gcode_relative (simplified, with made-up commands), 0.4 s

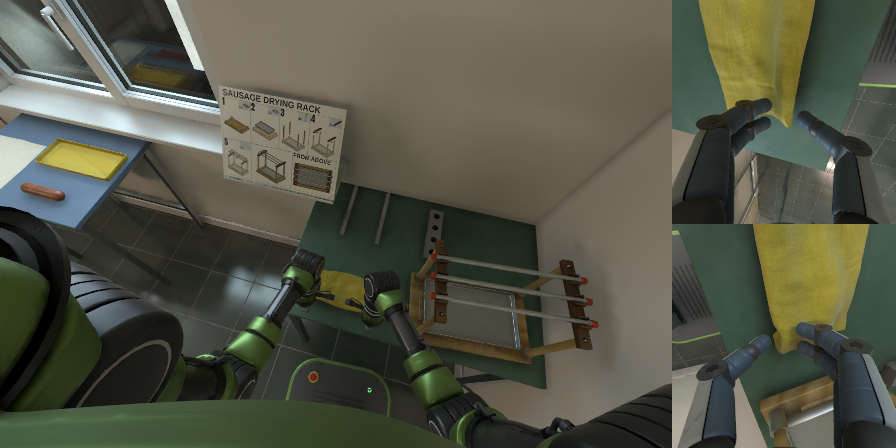R 355 -51 845, 26 -2 -97, 96 -8 26, 27, tips 0 -23 146, 12 21 146, -12 22 147. L 372 153 845, 26 -2 -97, -96 9 -26, 28, tips 0 23 145, 12 -22 147, -12 -22 147. Base. Camera 96 14 1824, 49 10 -86, 20 -98 0

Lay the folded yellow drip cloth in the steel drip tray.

T1 G91 G1 X3.5 Y1.0 Z-19.5 A0.5 B4.6 C0.2 S22.1
T1 M100 (thumb) 0.0 5.1 -2.0
T1 M100 (index) 0.0 -3.2 -1.0
T1 M100 (middle) 0.0 -4.2 -1.0
T2 G91 G1 X3.0 Y0.2 Z-19.6 A0.1 B4.4 C0.5 S23.1
T2 M100 (thumb) 0.0 -4.1 -0.9
T2 M100 (index) 0.0 4.2 -0.9
T2 M100 (middle) 0.0 4.2 -1.0
